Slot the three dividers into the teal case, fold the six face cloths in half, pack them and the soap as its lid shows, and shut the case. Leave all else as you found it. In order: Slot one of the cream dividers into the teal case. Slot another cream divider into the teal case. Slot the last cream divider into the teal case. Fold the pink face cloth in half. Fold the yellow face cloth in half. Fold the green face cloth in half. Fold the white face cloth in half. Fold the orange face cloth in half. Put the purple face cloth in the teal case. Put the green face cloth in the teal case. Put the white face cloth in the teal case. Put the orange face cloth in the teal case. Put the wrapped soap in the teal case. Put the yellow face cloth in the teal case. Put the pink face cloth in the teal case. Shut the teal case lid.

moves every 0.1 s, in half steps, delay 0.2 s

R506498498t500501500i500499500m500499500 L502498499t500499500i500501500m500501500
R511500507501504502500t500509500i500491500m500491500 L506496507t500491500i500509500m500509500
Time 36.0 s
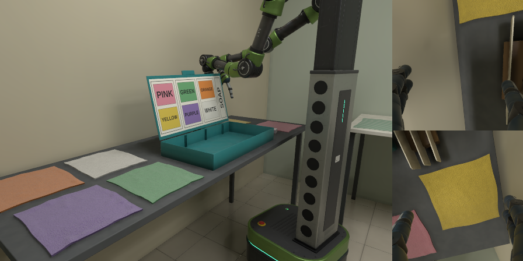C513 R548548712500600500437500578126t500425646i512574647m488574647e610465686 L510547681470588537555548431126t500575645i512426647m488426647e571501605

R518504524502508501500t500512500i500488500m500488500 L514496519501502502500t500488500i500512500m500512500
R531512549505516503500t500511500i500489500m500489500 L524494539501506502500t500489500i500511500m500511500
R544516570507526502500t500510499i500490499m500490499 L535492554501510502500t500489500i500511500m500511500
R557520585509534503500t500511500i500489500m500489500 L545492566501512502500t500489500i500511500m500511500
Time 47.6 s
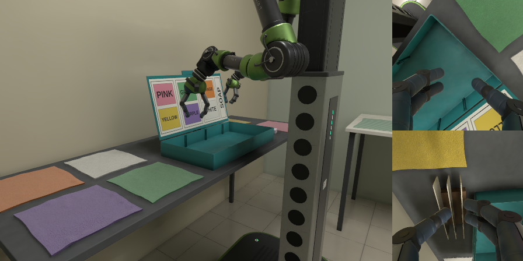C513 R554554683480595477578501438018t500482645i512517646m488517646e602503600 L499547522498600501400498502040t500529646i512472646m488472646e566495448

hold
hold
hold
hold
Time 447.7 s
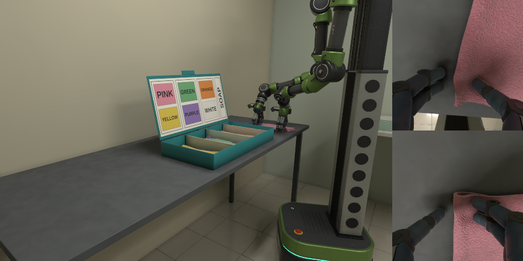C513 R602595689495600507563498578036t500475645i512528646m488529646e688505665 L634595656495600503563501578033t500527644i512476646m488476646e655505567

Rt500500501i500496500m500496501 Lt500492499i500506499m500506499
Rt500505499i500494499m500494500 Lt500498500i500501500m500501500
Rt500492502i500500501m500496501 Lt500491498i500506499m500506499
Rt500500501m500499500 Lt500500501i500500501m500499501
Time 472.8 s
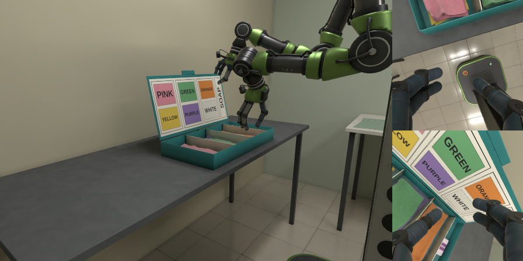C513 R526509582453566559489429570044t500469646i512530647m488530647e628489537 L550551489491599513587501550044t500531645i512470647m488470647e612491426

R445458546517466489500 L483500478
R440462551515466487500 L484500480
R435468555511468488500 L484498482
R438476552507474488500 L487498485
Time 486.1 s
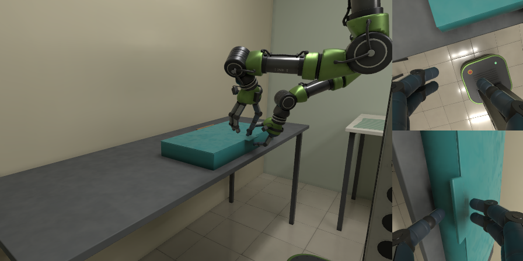C513 R567581549437559550454419537039t500471645i512528646m488528646e671493529 L543551481490599513587502550059t500539645i512463647m488462647e611492430

R525494484t500493500i500507500m500507500 Lt500507500i500492500m500493500
R525492484t500496500i500504500m500504500 Lt500504500i500496500m500496500
R531488485t500493500i500507500m500508500 Lt500508500i500492500m500492500
R537482485t500496500i500504500m500504500 Lt500504500i500496500m500496500
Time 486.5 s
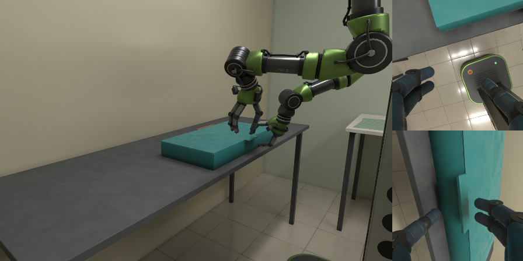C513 R571580547437559550454419537053t500464645i512534646m488534646e675492530 L543551481490599513587502550072t500545645i512456647m488456647e611492430

R540474488t500493500i500508500m500508500 Lt500508500i500492500m500492500
R541470490t500496500i500504500m500504500 Lt500504500i500496500m500496500
R538466495498500501500t500493500i500508500m500508500 Lt500508500i500492500m500492500
R537466499t500496500i500504500m500504500 Lt500504500i500496500m500496500
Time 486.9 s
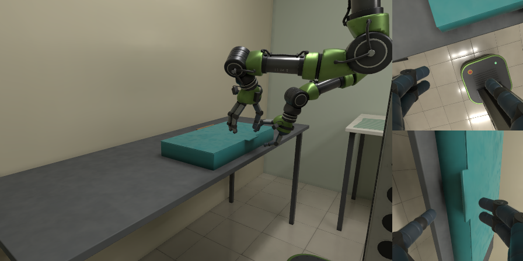C513 R577576544437559550454419537066t500458645i512541646m488541646e682491531 L543551481490599513587502550086t500552646i512449647m488449647e611492430

R536464502499500498500t500492500i500508500m500507500 Lt500507500i500493500m500492500
R535462504499500498500t500497500i500503500m500503500 Lm500495500
R531462507t500493500i500508500m500508500 Lt500507500i500493500m500493499
R533462513499500498500t500497500i500504500m500504500
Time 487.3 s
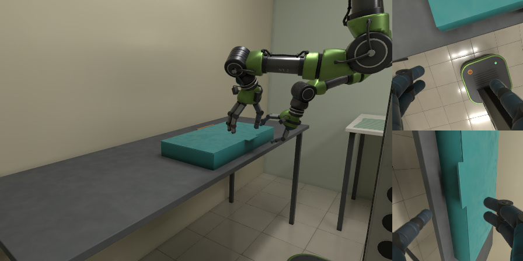C513 R584571544437560550453420537079t500451646i512548646m488547646e690488532 L543551481490599513587502550100t500559646i512442647m488442647e611492430

R532462516499500498500t500492500i500508500m500508500 Lt500507500i500493500m500493500
R530462518t500496500i500503500m500503500 Lt500504500i500496500m500495500
R531464520498500499500t500492500i500508500m500508500 Lt500507500i500493500m500493500
R529464521498500499500t500496500i500504500m500504500 Lt500504500m500496500
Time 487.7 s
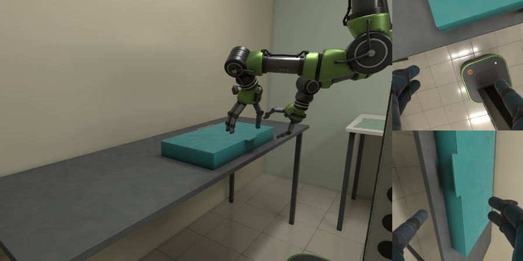C513 R589564546438561549452421538092t500445646i512554646m488554647e696485531 L543551481490599513587502550115t500567646i512435647m488434647e611492430

R530464523497500497500t500492500i500508500m500508500 Lt500506500i500494500m500494500
R528466523t500496500i500504500m500504500 Lt500504500
R528466525499500498500t500492500i500508500m500508500
R526466526499500498500t500496500i500504500m500504500 Li500499500
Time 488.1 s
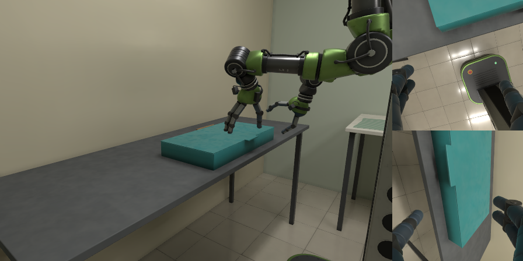C513 R594558550439563548451422539107t500437646i512561647m488561647e702482526 L543551481490599513587502550126t500573646i512427647m488427647e611492430

R521470523499500498500t500490500i500510500m500510500
R515478516m500508500
R509488510
hold
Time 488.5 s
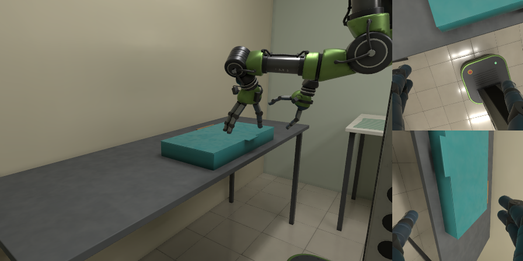C513 R598552554439564547450423540126t500428646i512571647m488571647e705480519 L543551481490599513587502550126t500575645i512426647m488426647e611492430

hold
hold
hold
hold
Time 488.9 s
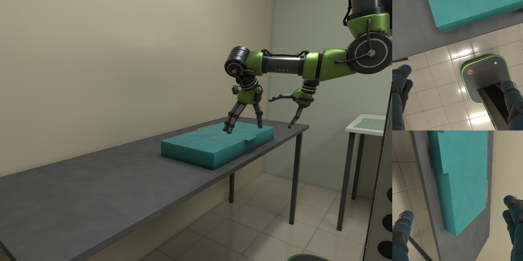C513 R599551555440564547450423540126t500425646i512574647m488574647e705480518 L543551481490599513587502550126t500575645i512426647m488426647e611492430

R500500500
hold
hold
R500500500
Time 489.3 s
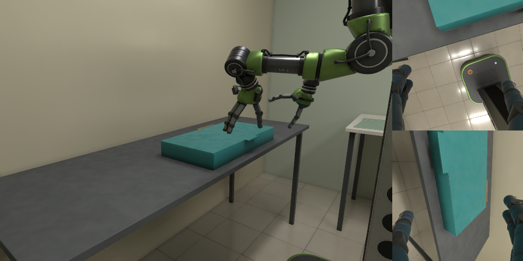C513 R599551555440564548450423540126t500425646i512574647m488574647e705480518 L543551481490599513587502550126t500575645i512426647m488426647e611492430

hold
hold
hold
hold
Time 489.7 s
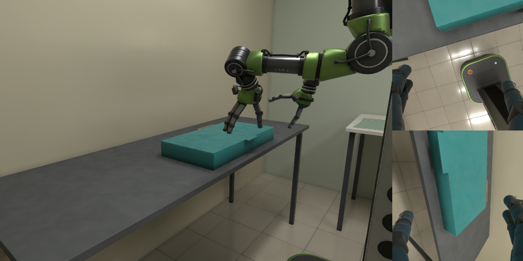C513 R599551555440564548450423540126t500425646i512574647m488574647e705480518 L543551481490599513587502550126t500575645i512426647m488426647e611492430

done
